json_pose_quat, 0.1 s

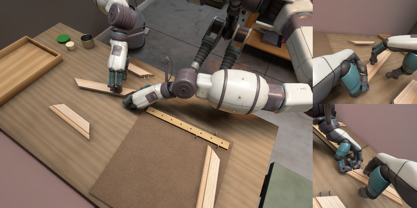R 724 -223 37, 11 3 -99, 94 32 12, 53, tips 21 22 153, 29 95 155, 6 95 155. L 733 -155 3, -25 -66 -71, -96 27 8, 4, tips 24 -41 133, 27 -76 135, 8 -55 100. Base. Camera 1097 162 640, -49 -28 -83, -53 85 3
{"right": {"position": [0.724, -0.223, 0.037], "rotation": [0.036, 0.580, 0.812, 0.046], "gripper": 0.053, "thumb": [0.021, 0.022, 0.153], "index": [0.029, 0.095, 0.155], "middle": [0.006, 0.095, 0.155]}, "left": {"position": [0.733, -0.155, 0.003], "rotation": [0.326, 0.569, -0.728, 0.200], "gripper": 0.004, "thumb": [0.024, -0.041, 0.133], "index": [0.027, -0.076, 0.135], "middle": [0.008, -0.055, 0.100]}, "base": [0.000, 0.000, 0.000]}

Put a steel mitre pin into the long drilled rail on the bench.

{"right": {"position": [0.722, -0.226, 0.006], "rotation": [0.011, 0.583, 0.812, 0.012], "gripper": 0.051, "index": [0.030, 0.093, 0.155], "middle": [0.006, 0.092, 0.157]}, "left": {"position": [0.738, -0.154, 0.004], "rotation": [0.320, 0.571, -0.733, 0.189], "gripper": 0.005, "middle": [0.008, -0.055, 0.101]}}
